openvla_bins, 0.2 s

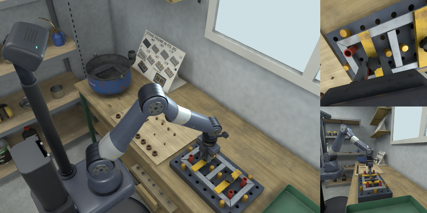R 225 250 1289, -1 73 68, 59 55 -59, 37. Base. Camera 1169, 1 -73 -68

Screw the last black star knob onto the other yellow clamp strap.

128 128 127 128 136 135 0 128 128 128
